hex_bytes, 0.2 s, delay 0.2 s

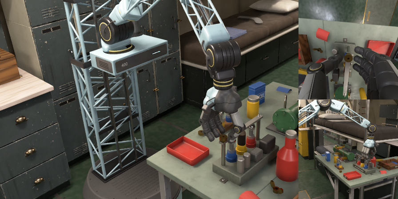R 186 657 1004, 1 100 0, -69 1 73, 33, tips 0 -29 176, 30 26 178, 0 27 179, -30 27 178. Camera 826, -4 45 89, 100 9 0

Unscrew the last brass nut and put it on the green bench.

7F981680E8007FF7CDD9A8008428028007D48018007B97F48007BF801
